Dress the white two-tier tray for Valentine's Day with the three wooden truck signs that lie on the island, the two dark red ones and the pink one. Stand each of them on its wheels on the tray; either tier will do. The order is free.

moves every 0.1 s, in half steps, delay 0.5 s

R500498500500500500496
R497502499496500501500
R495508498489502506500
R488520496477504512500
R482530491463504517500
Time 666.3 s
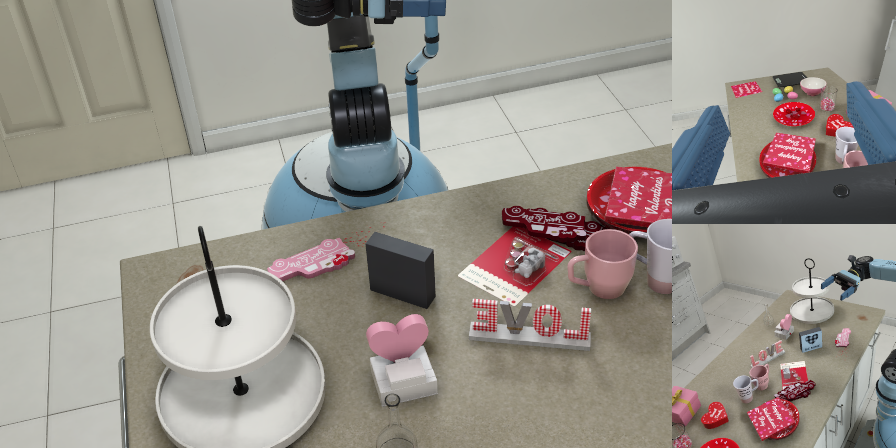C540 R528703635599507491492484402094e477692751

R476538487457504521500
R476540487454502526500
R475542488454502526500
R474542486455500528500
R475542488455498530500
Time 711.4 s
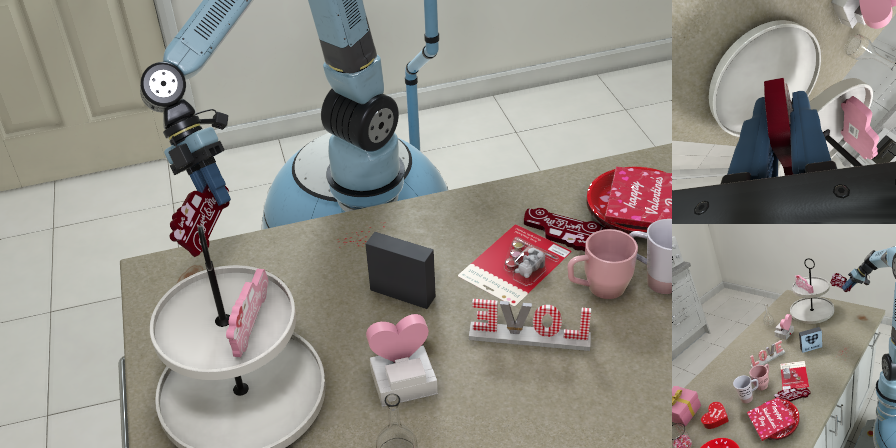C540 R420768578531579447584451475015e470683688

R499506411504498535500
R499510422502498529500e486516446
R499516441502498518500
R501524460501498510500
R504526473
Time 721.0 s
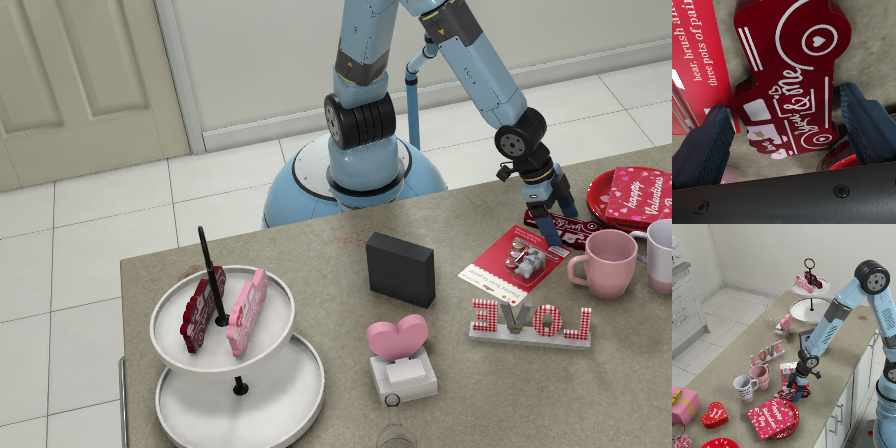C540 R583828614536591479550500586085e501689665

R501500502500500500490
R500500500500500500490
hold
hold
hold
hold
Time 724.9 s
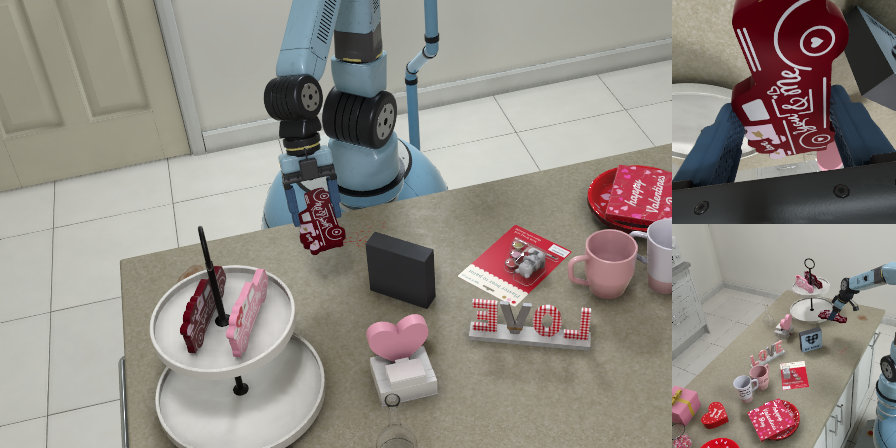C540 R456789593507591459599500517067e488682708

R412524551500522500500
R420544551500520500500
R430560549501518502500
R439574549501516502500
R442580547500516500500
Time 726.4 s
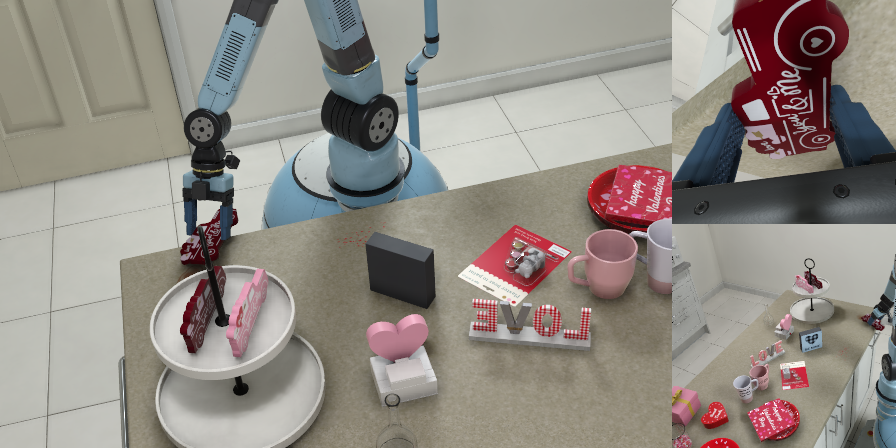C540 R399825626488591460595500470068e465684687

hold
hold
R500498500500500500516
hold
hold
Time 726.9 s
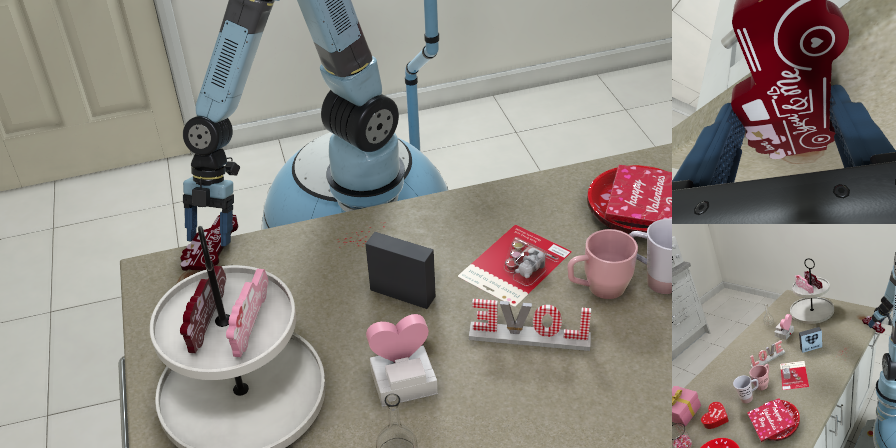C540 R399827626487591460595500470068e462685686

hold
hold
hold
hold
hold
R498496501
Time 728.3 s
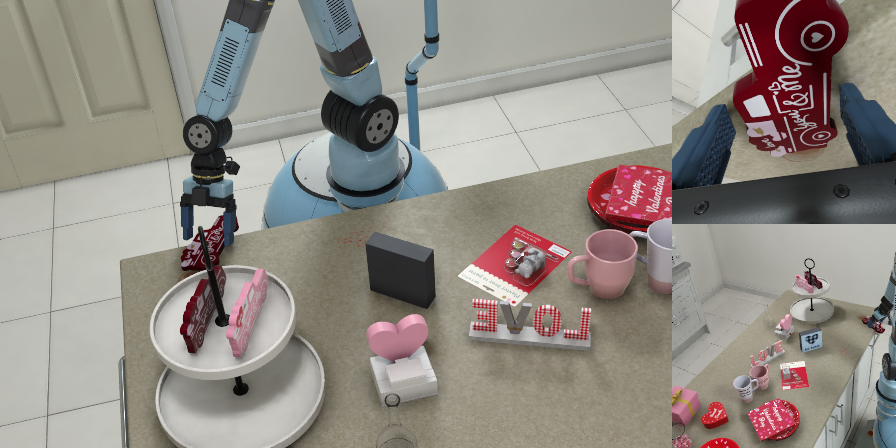C540 R399826626487591460595500470084e463684687

R494496519488504464500
R496496518488504464500
R494496519488502464500
R494494519488502464500
R494494519488502464500
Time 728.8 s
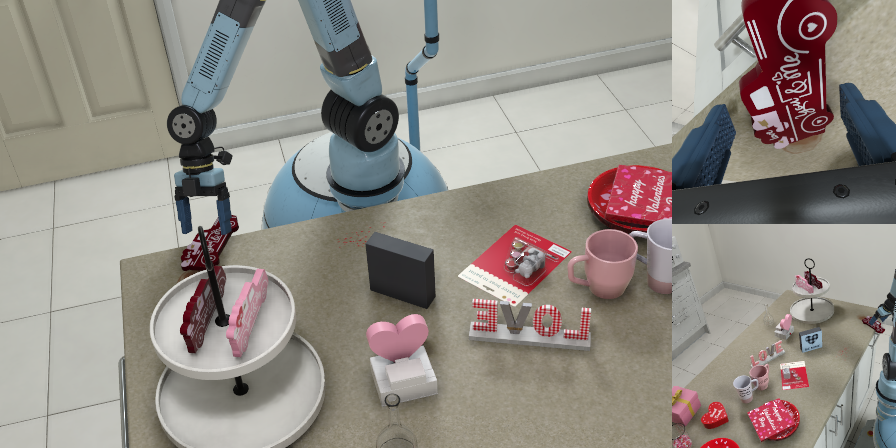C540 R398823629506589454592477469084e458685687

R496496518488502464500
R498498518486502465500
R501500516486502465500
R503504516485502463500
R505508515485502463500
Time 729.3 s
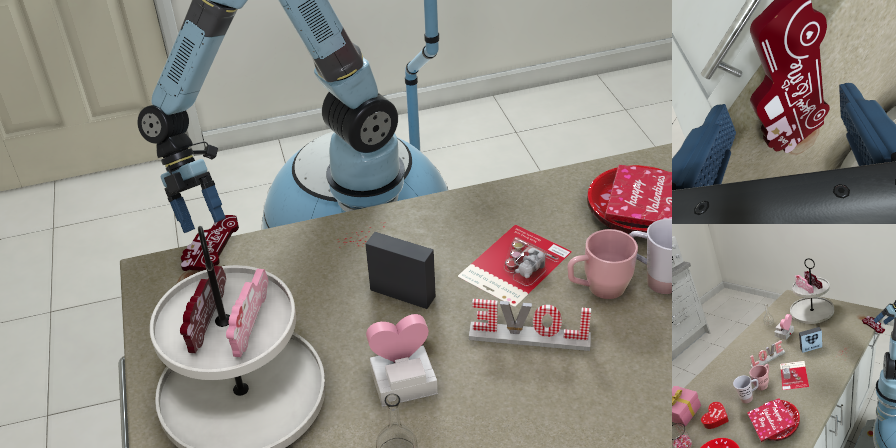C540 R397822634532576444578445471084e443690683

R507510514486502465500
R507510514486500465500
R507510514486500465500
R506510517486500465500
R506508517486500465500e427552510
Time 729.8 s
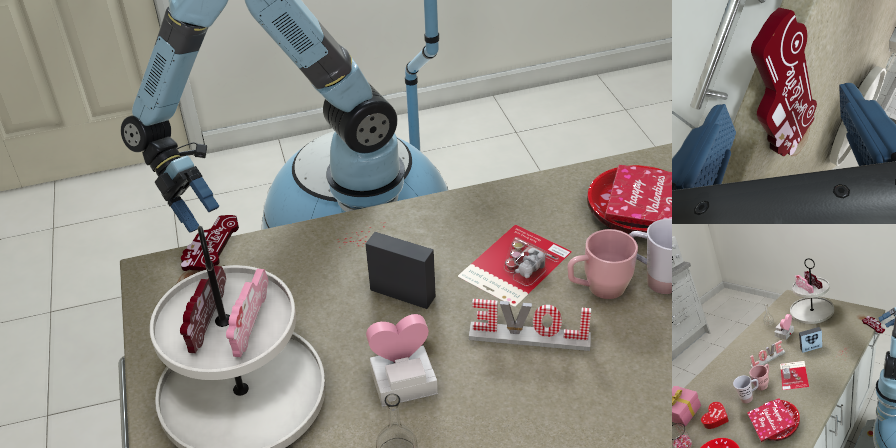C540 R397822639553554435555419478084e424699680

R505508515486498465500
R505506515487498469500
R505506513488498472500
R501504510492500482500
R501502504496500489500
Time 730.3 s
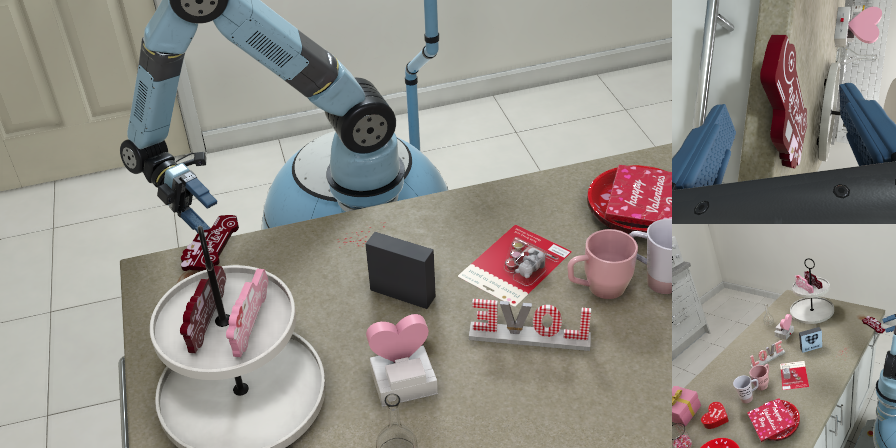C540 R399826643566525429525404489084e405711681

R501498504498500494500
hold
hold
hold
R508498493500500500460
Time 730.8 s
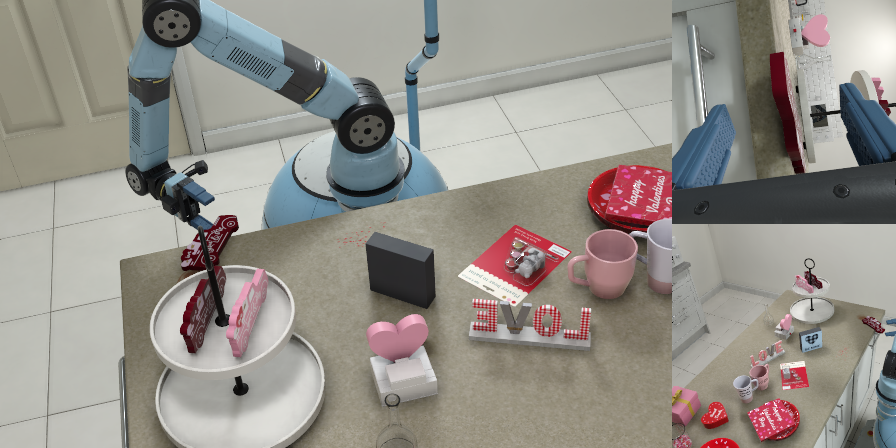C540 R400828646570503429502400499084e394721682

R516498484500500500460
R528498471500500500460
R536500464
R536498462500500500460
R530498471500500500463
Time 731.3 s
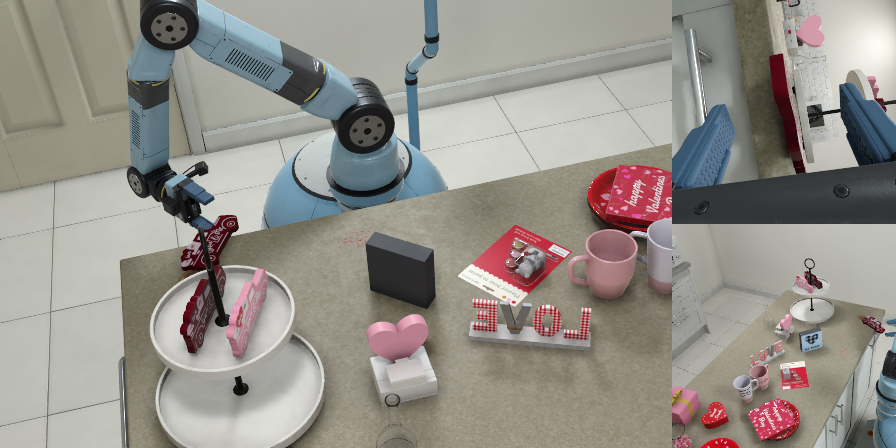C540 R400828646570500429500400500084e393722682

R519498481
R511498490
hold
hold
hold
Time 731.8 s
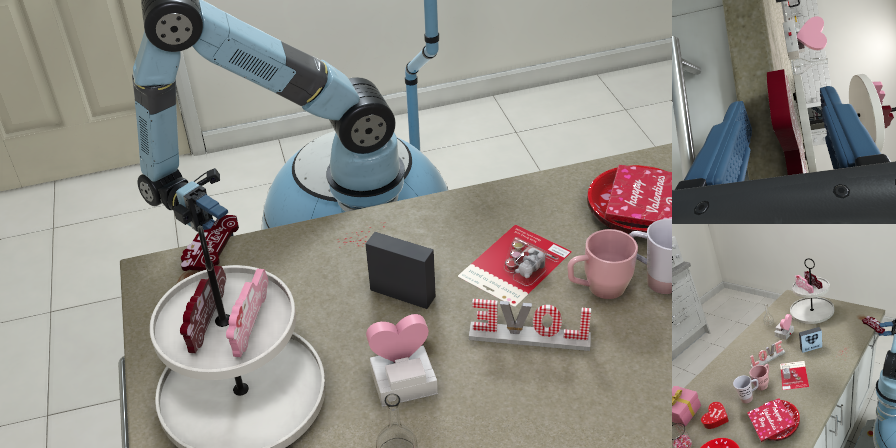C540 R409828637570500429500400500047e396720677

hold
R500498500
hold
hold
hold
R500498500500500500472
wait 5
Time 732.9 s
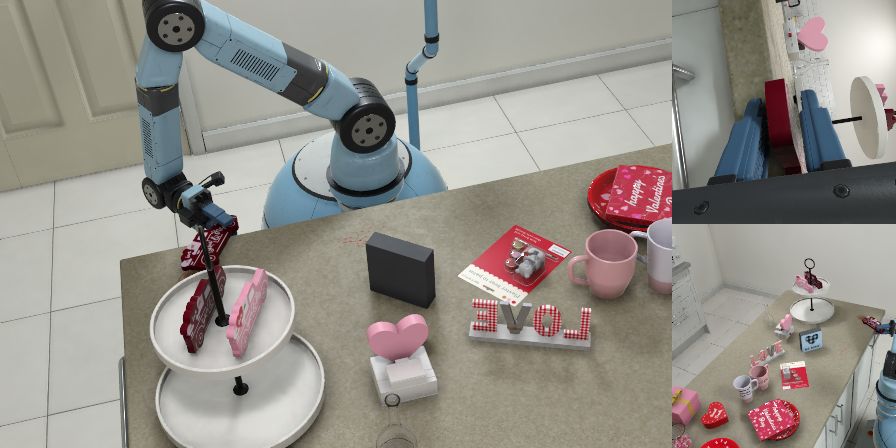C540 R410828636570500429500400500028e397720676

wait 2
R498492501
R499482498501500502500
R501468489502500506500
R501456478504498511500
R501442460507498519500
R499434443509498526500
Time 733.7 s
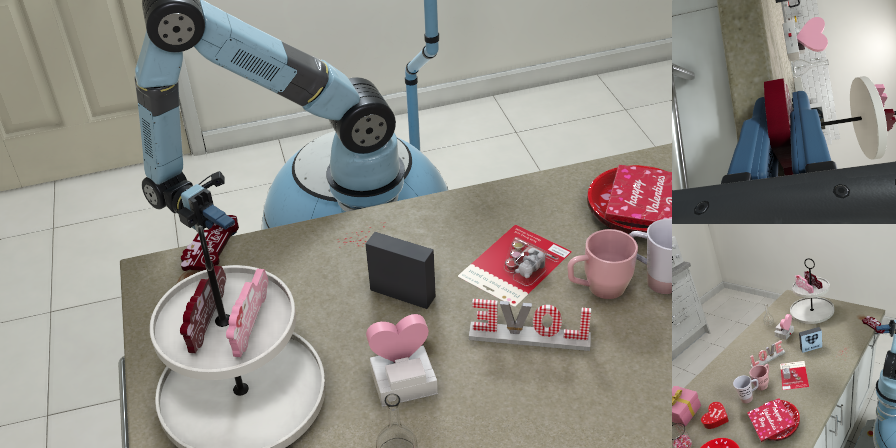C540 R410828636570500429500400500015e397720676

R500432432511496532500
R498432427512496536500
R497432425513496538500
R497432425511496538500
R497432425509496537500
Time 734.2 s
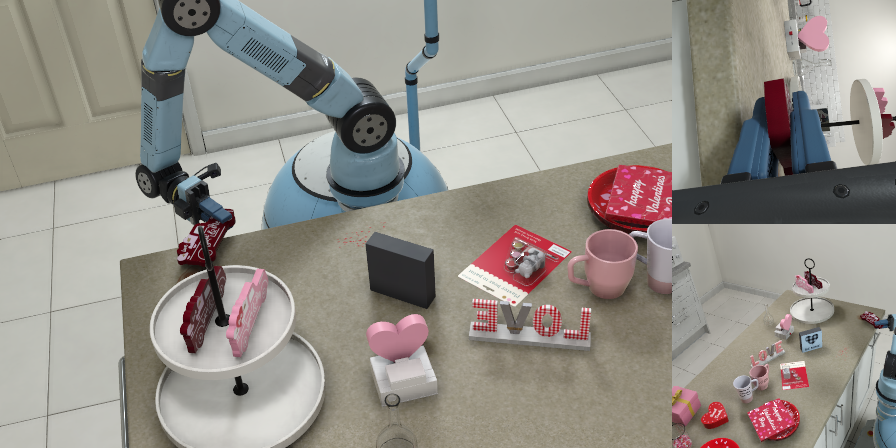C540 R410817629570511430511401495015e414706676

R496432427509496537500
R496430427509496537500
R495430425507496538500
R494430426505496539500
R494430426505494540500
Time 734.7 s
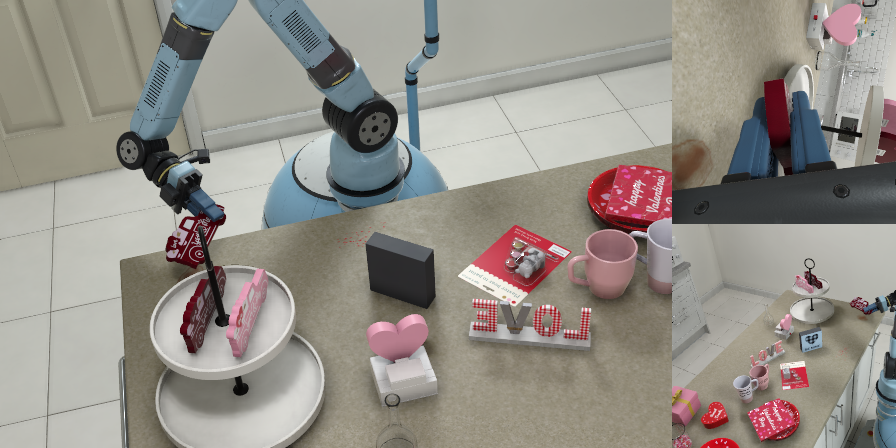C540 R410801611566539435540410486015e437693677

R494430426505494540500
R493432424505494539500
R495444424505494539500
R496456421503494539500
R499476418503494539500
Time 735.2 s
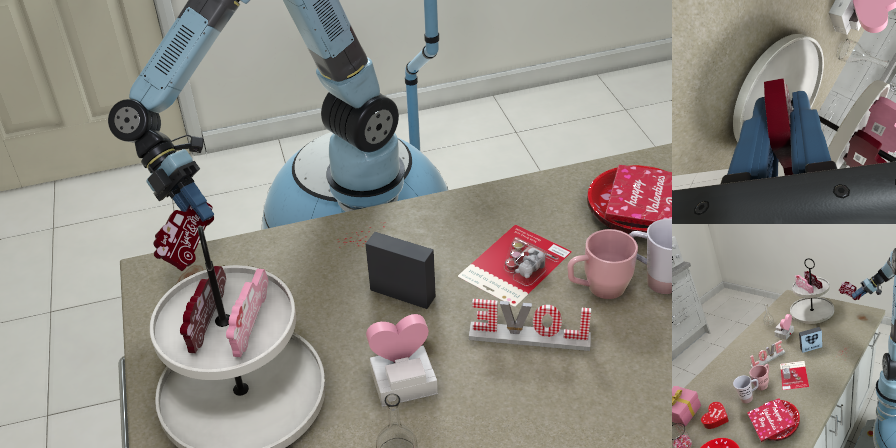C540 R409783591550564442570430482015e455687681

R502492415505494539500
R504504412504494537500
R503510416504494537500
R504514427504494530500
R505516435501496523500
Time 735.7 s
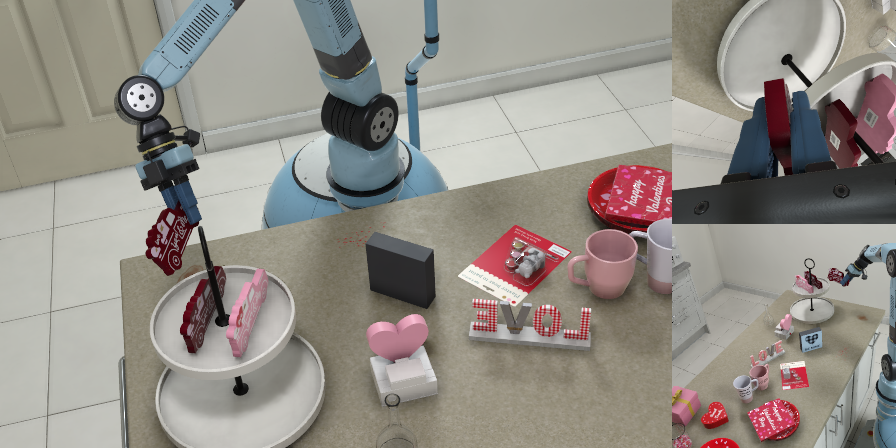C540 R407767568524583449592464485015e462686678

R504520450501498515500
R506522462
R505520471499500503500
R504518475
R505514484
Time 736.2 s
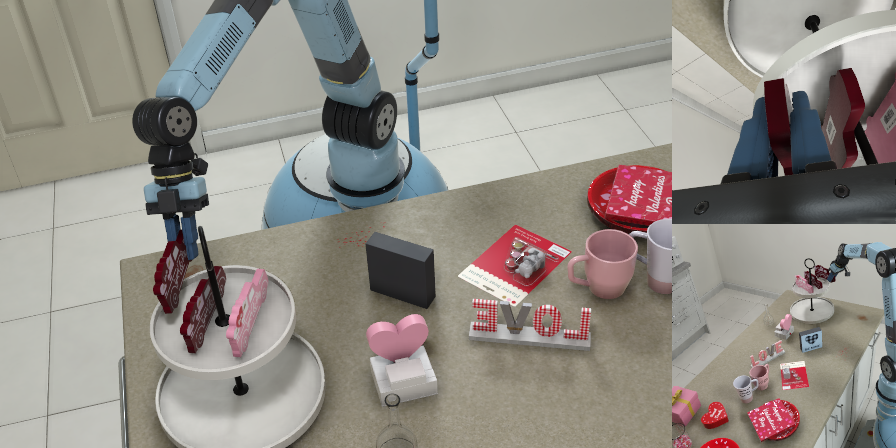C540 R408769545500588453599495490015e462689665

R503506490
R501500497
hold
hold
hold
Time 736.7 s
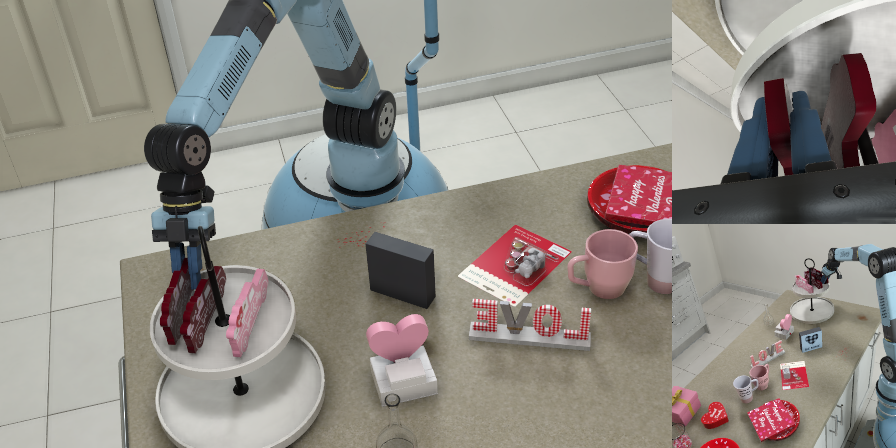C540 R410775536495588453600500490015e461692658

R501498502
R499502503
R499506503
R499508503
R501508502
R500508500
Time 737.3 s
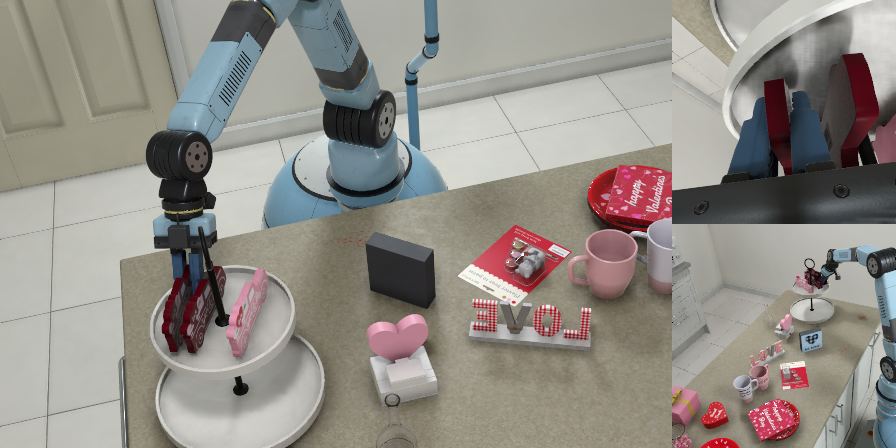C540 R410776535495588453600500490015e461692658

R500496500
hold
hold
hold
hold
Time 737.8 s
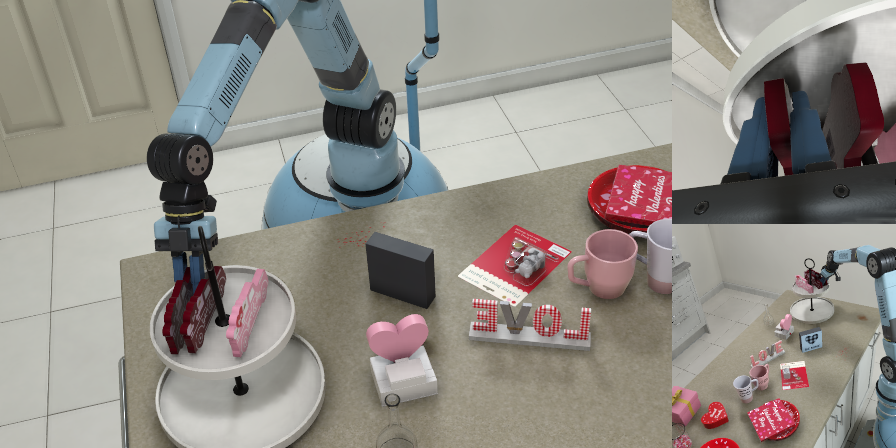C540 R410778535495588453600500490015e461692658

hold
R501498502500500500510
R501498502500500500507
hold
hold
hold
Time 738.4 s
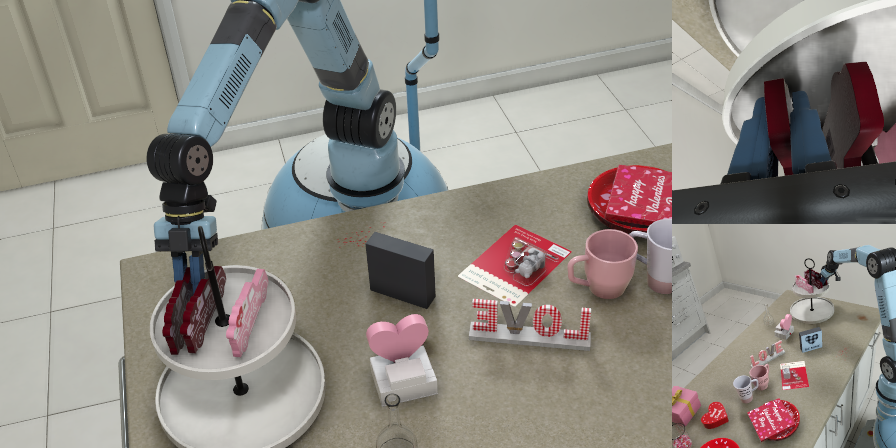C540 R410778535495588453600500490015e461692657

hold
hold
hold
R499490504
R501482508
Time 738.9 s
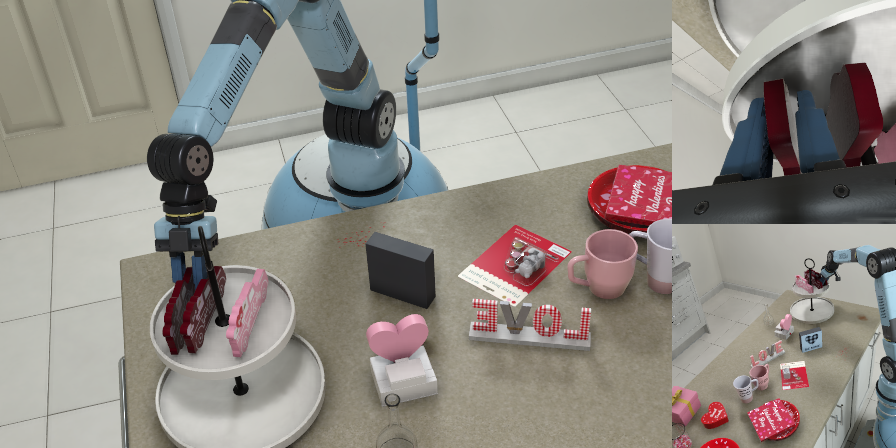C540 R410778535495588453600500490022e461692657

R501468516
R502454525
R503438533
R504434535
R504444530
R501462521
R499480509
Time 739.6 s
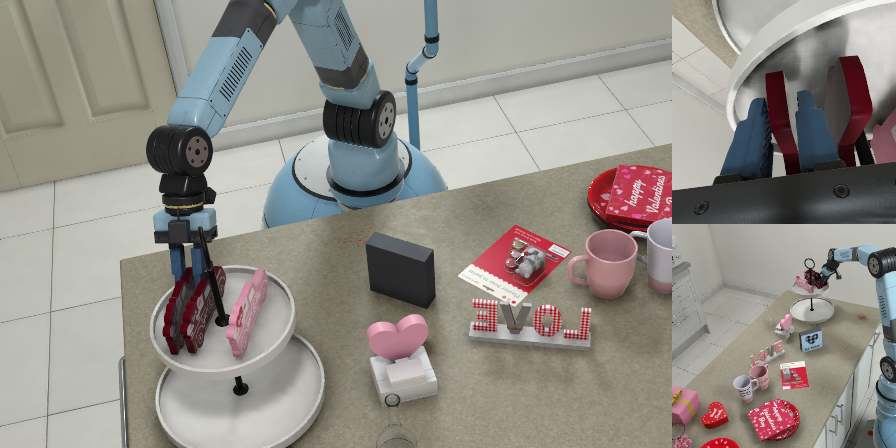C540 R410772538495588453600500490022e462691661

hold
hold
hold
R502494506500500500540
R503490514500500500540
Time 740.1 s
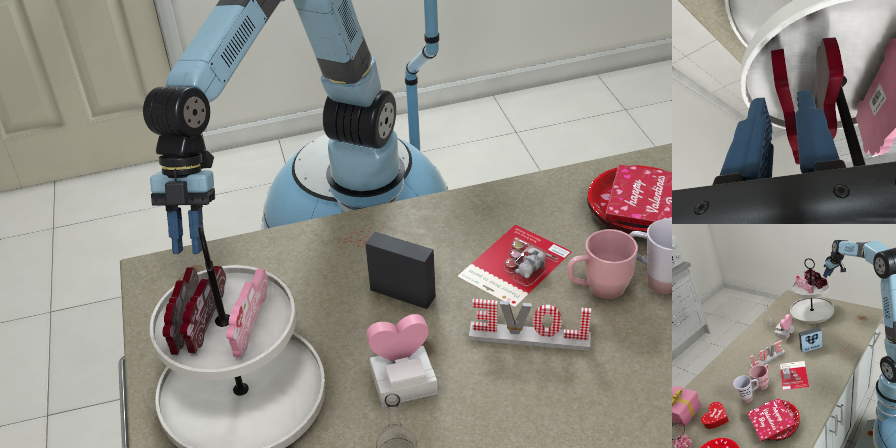C540 R411760545495588453600500490022e465688668

R503484527500500500540
R502480537500500500540
R506474547500500500540
R505470551500500500540
R504472549500500500540
R504478541500500500540
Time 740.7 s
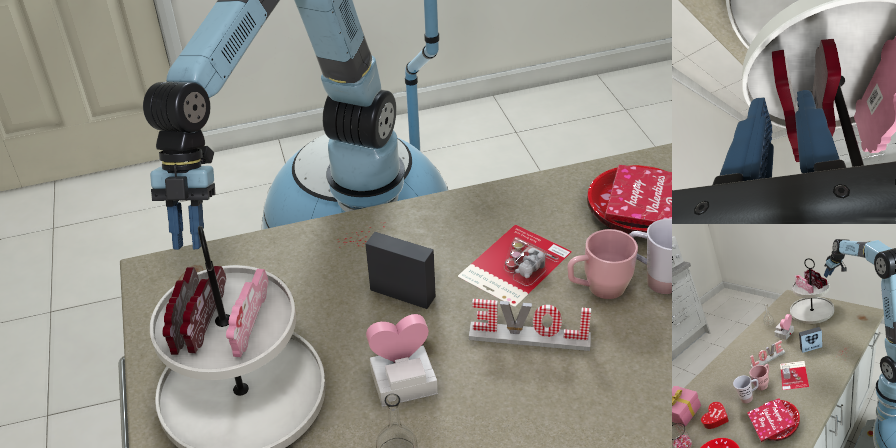C540 R411759547495588453600500490022e466687671

R503484528500500500535
R502488518
hold
R499496504
hold
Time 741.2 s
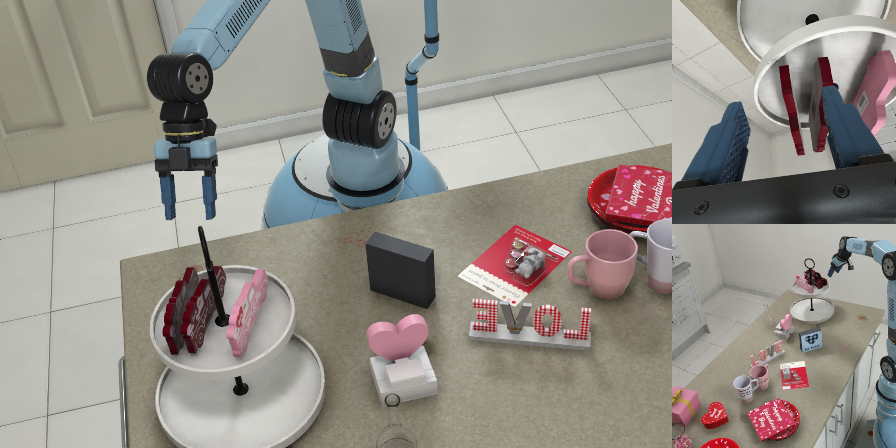C540 R412752559495588453600500490067e471684682

hold
hold
hold
hold
hold
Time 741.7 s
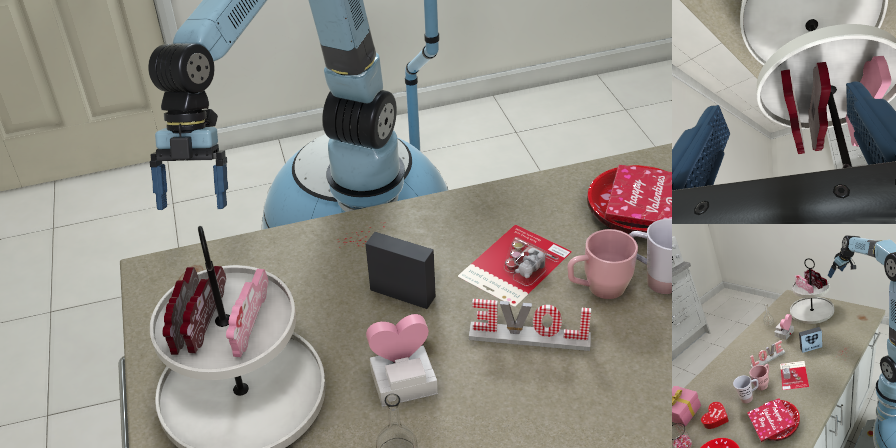C540 R413751562495588453599500490093e472684684

hold
hold
hold
hold
hold
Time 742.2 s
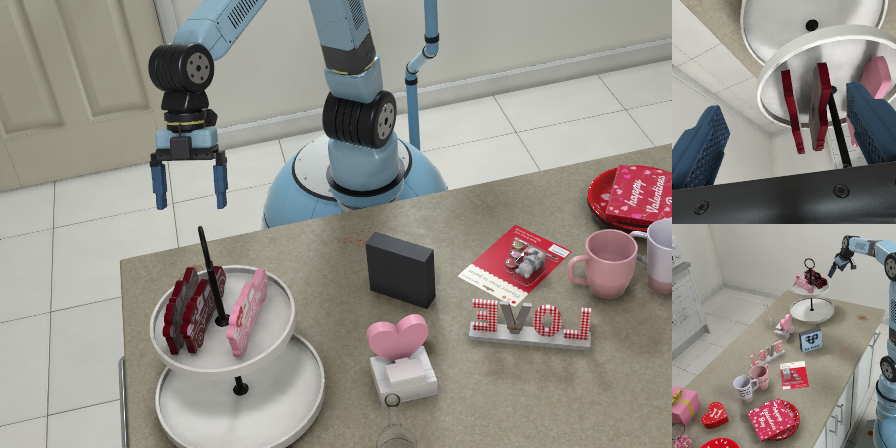C540 R413751562495588453600500490093e472684684

hold
hold
hold
hold
hold
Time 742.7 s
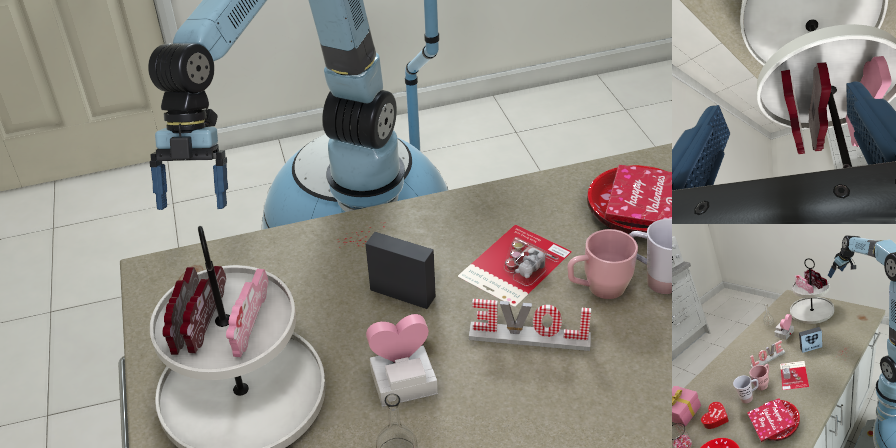C540 R413751562495588453600500490093e472684684

done
